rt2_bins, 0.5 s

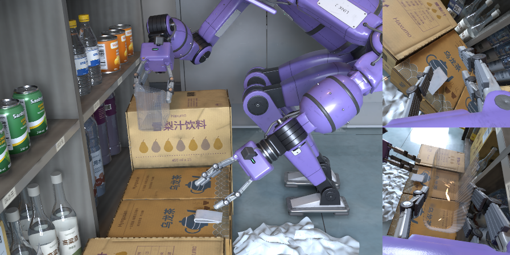R 503 313 493, -1 72 -69, 100 1 1, 73. L 322 517 298, 80 19 -57, 59 -42 69, 62. Camera 197 1631 916, 14 -92 -36, -99 -13 -6

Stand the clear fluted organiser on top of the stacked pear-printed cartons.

0 118 48 151 127 127 134 128 138 130 117 154 145 64 132
